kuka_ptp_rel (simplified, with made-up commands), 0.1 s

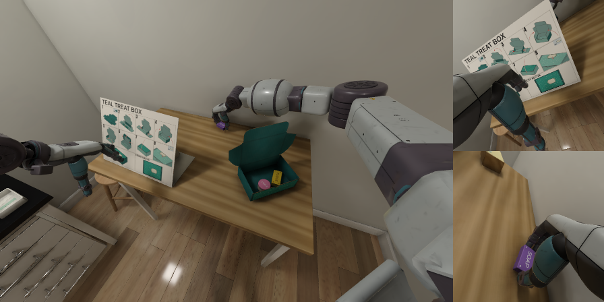R joints 107 46 -97 74 69 -38 16, 927 -319 23, 8 -11 -99, 93 37 3, 58, tips 22 14 153, 30 92 154, 6 93 155. L joints 65 55 -33 121 63 -77 12, 658 228 157, 0 1 -100, -82 57 1, 119, tips 21 14 152, 29 -128 154, 6 -131 154. Torso joints 447. Base. Head -24 46. Camera 206 -33 584, 64 -28 -72, -40 -91 0

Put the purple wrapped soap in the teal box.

R: PTP_REL {A1 0.35, A2 0.37, A3 0.15, A4 0.61, A5 0.03, A6 -0.48, A7 0.07}
R: GRIP(42.9)
R: SET_thumb({thumb_x -0.1, thumb_y 1.7, thumb_z -0.1})
R: SET_index({index_x 0.0, index_y -1.4, index_z -0.2})
R: SET_middle({middle_x 0.0, middle_y -0.9, middle_z -0.1})
